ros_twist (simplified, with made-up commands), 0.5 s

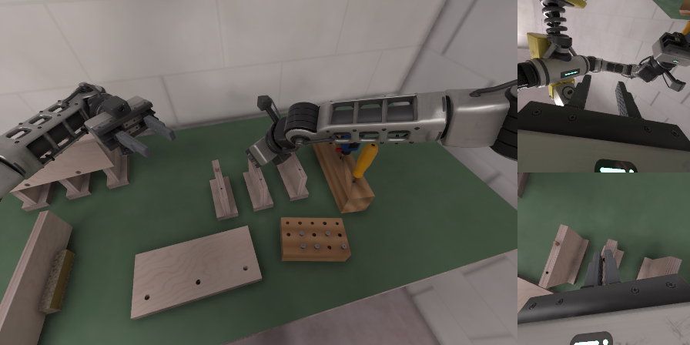R 518 14 124, 41 43 -80, 73 -68 0, 6. L 408 184 271, -58 -82 0, 82 -58 0, 42. Base. Head 0 50. Camera 114 0 535, 65 1 -76, 1 -100 0

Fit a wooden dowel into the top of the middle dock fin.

right_twist: {linear: {x: 0.000, y: 0.000, z: 0.021}, angular: {x: 0.00, y: 0.00, z: 0.00}}
right_gripper: {position: 0.000}
left_twist: {linear: {x: 0.000, y: 0.000, z: 0.000}, angular: {x: 0.00, y: 0.00, z: 0.00}}
left_gripper: {position: 0.042}
cmd_vel: {linear: {x: 0.000, y: 0.000}, angular: {z: 0.000}}
head: {pan: 0.00, tilt: 0.00}
